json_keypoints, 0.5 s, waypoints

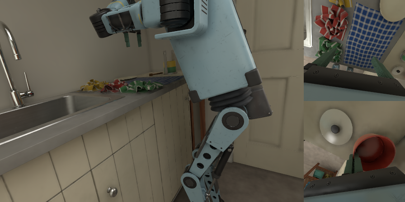R 202 -592 972, -1 1 -100, 63 -77 -2, 3. L 429 -56 1150, 0 0 -100, 0 -100 0, 110. Base. Camera -163 771 1064, 51 -82 -26, -86 -50 -12
{"right": {"points": [202.8, -593.9, 1091.9, 194.2, -583.5, 972.1, 208.9, -601.4, 971.8]}, "left": {"points": [428.7, -56.4, 1269.5, 428.6, -121.1, 1149.4, 428.6, 8.9, 1149.7]}, "base": [0.0, 0.0, 0.000]}

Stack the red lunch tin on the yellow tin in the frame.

{"right": {"points": [260.9, -503.2, 1182.9, 250.0, -499.3, 1063.1, 269.1, -505.3, 1062.8]}, "left": {"points": [428.7, -56.3, 1269.4, 428.6, -121.0, 1149.3, 428.6, 9.0, 1149.6]}, "base": [0.1, 0.0, 0.000]}
